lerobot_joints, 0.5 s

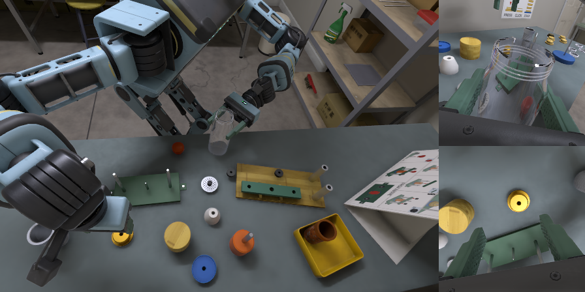R joints 126 117 -76 109 -85 108 -122, 237 -628 166, -1 1 -100, -91 -42 1, 69. L joints 103 4 -93 101 -54 14 -57, 316 -256 126, -32 -94 -15, -95 32 0, 66. Torso joints 330. Base. Camera 426 -653 638, -14 54 -83, 90 42 13
{"right_j1.pos": 126.0, "right_j2.pos": 116.9, "right_j3.pos": -75.9, "right_j4.pos": 109.0, "right_j5.pos": -85.4, "right_j6.pos": 107.8, "right_j7.pos": -122.3, "right_grip.pos": 62, "left_j1.pos": 103.3, "left_j2.pos": 4.3, "left_j3.pos": -93.2, "left_j4.pos": 100.8, "left_j5.pos": -53.6, "left_j6.pos": 13.8, "left_j7.pos": -56.9, "left_grip.pos": 60, "t1.pos": 330.2, "forward.pos": 0.0, "left.pos": 0.0, "turn_left.pos": 0.0}

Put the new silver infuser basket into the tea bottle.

{"right_j1.pos": 114.1, "right_j2.pos": 132.7, "right_j3.pos": -76.4, "right_j4.pos": 103.5, "right_j5.pos": -82.7, "right_j6.pos": 96.8, "right_j7.pos": -143.1, "right_grip.pos": 62, "left_j1.pos": 103.5, "left_j2.pos": 4.3, "left_j3.pos": -93.3, "left_j4.pos": 100.9, "left_j5.pos": -53.6, "left_j6.pos": 13.7, "left_j7.pos": -56.7, "left_grip.pos": 50, "t1.pos": 329.1, "forward.pos": -0.1, "left.pos": 0.2, "turn_left.pos": 0.0}
